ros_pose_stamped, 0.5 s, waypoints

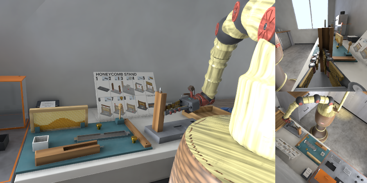R 486 -335 982, 30 94 -19, 95 -30 0, 12. Base. Camera 23 361 1272, 67 -70 -24, -71 -70 7
pose: {position: {x: 0.4862, y: -0.3346, z: 0.9825}, orientation: {x: -0.622, y: -0.456, z: -0.513, w: 0.376}}
gripper: {position: 0.0120}
base: {forward: 0.0000, left: 0.0000, turn_left: 0.000}

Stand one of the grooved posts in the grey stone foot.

pose: {position: {x: 0.4862, y: -0.3345, z: 0.9816}, orientation: {x: -0.625, y: -0.456, z: -0.510, w: 0.376}}
gripper: {position: 0.0241}
base: {forward: -0.0001, left: 0.0000, turn_left: 0.000}
